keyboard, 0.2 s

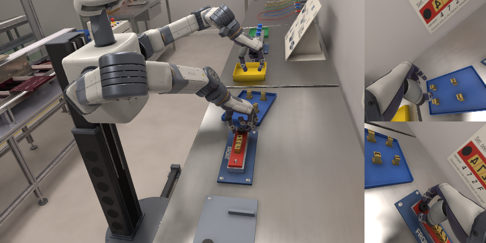R 118 558 858, 1 100 -3, 99 -1 16, 32, tips 15 23 124, 24 70 126, 6 71 126, -10 40 66, -22 40 59. L 208 451 1104, 0 100 0, -96 0 28, 22, tips 15 -21 124, 15 -73 125, 6 -43 74, -10 -40 66, -21 -39 60. Base. Camera 612, -7 51 86, 99 14 0

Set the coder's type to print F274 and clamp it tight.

R> d1 s1 k1 q14 L> x1
